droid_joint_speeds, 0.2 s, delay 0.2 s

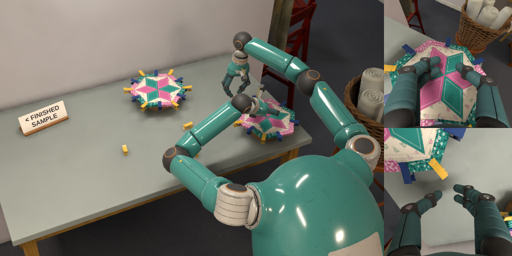R joints 128 37 -79 38 99 -97 -50, 686 -124 891, -1 3 -100, 17 99 3, 21, tips 0 -20 145, 12 18 147, -12 19 147. L joints 99 31 -47 104 62 -62 113, 522 -180 908, 27 -77 -57, -90 -41 12, 28, tips 0 23 145, 12 -22 147, -12 -22 146. Torso joints 323. Base. Camera -693 833 2182, 65 -36 -67, -45 -89 5

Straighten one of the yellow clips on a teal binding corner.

[-0.01, 0.21, -0.21, 0.47, 0.17, 0.16, 0.22, 0.83, 0.000, 0.000, 0.000, 0.000, 0.000, 0.000, 0.000, 0.000, 0.000, -0.03, 0.00, -0.01, 0.00, -0.02, 0.02, -0.01, 0.78, 0.000, 0.000, 0.000, 0.000, 0.000, 0.000, 0.000, 0.000, 0.000, 0.009, 0.000, 0.000, 0.00]
